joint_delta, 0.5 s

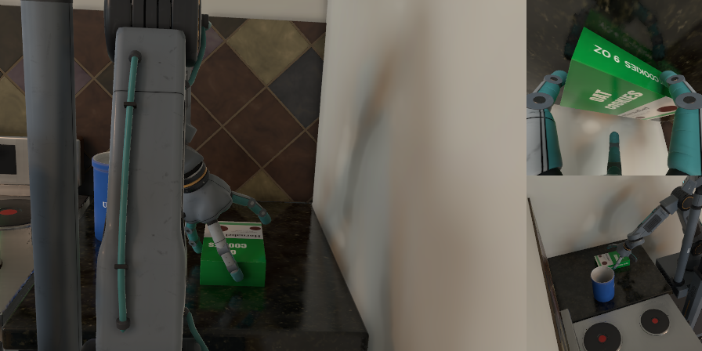R joints -93 19 112 -58 49 22, 155 493 47, 46 27 -85, -8 96 26, 140, tips 0 -79 147, 67 39 146, -67 39 147. Torso joints 426. Camera 129 -514 448, 7 96 -26, 100 -6 5

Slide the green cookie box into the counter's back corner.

R522639353219535667498t500502501i499500500m500500500
